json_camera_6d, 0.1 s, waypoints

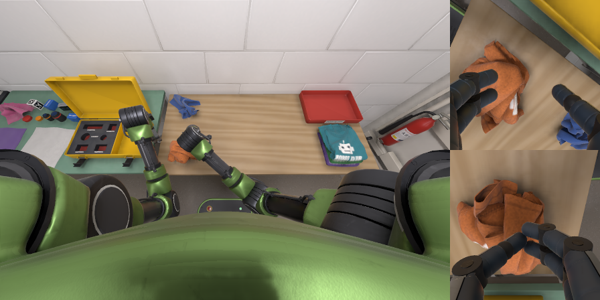R -162 -24 784, -14 36 92, 4 93 -36, 0, tips 0 -7 145, 12 5 147, -12 5 146. L -352 -81 754, 0 40 92, -51 -79 35, 59, tips 0 39 146, 12 -37 146, -12 -38 146. Base. Head 0 66. Camera 839, 0 -40 -91
{"right": {"position": [-0.162, -0.024, 0.784], "rotation": [0.989, 0.017, 0.146, 0.038, 0.931, -0.363], "gripper": 0.000, "thumb": [0.000, -0.007, 0.145], "index": [0.012, 0.005, 0.147], "middle": [-0.012, 0.005, 0.146]}, "left": {"position": [-0.352, -0.081, 0.754], "rotation": [-0.861, 0.464, -0.207, -0.508, -0.789, 0.345], "gripper": 0.059, "thumb": [0.000, 0.039, 0.146], "index": [0.012, -0.037, 0.146], "middle": [-0.012, -0.038, 0.146]}, "base": [0.000, 0.000, 0.000], "head": [0.001, 1.153]}

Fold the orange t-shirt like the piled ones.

{"right": {"position": [-0.163, -0.014, 0.794], "rotation": [0.987, 0.017, 0.159, 0.043, 0.929, -0.367], "gripper": 0.035, "thumb": [0.000, -0.029, 0.146], "index": [0.012, 0.025, 0.147], "middle": [-0.012, 0.027, 0.147]}, "left": {"position": [-0.352, -0.080, 0.753], "rotation": [-0.865, 0.461, -0.199, -0.502, -0.791, 0.349], "gripper": 0.060, "thumb": [0.000, 0.039, 0.146], "index": [0.012, -0.038, 0.146], "middle": [-0.012, -0.038, 0.146]}, "base": [0.000, 0.001, 0.000], "head": [0.008, 1.151]}
